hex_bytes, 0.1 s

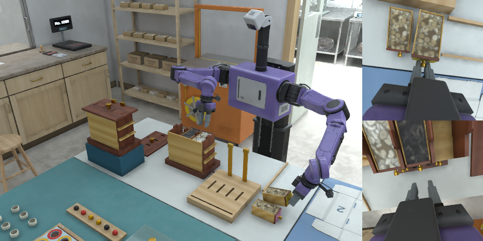R 93 812 1596, -13 98 -16, -79 0 61, 28. L 438 940 1115, -29 93 24, 64 0 77, 12. Base. Camera 1009, -1 44 90, 100 3 0

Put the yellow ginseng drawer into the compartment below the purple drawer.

800800800800800800B3380480C7F87B380B8CEFFF800800800
